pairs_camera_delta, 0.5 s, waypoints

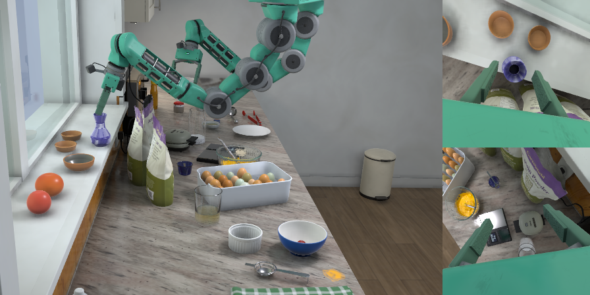R -167 -302 2339, -21 96 -17, -95 -15 28, 104. L -426 -132 1843, -41 88 24, -15 -32 94, 67. Base. Camera 810, 4 -95 -32

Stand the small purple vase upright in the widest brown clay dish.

R: position x=-1 y=+0 z=+0 | L: position x=-3 y=+28 z=+10 rotation rx=+0.0 ry=+0.1 rz=-0.2 grip=-1 | base forward=+0 left=+0 turn_left=+0.0
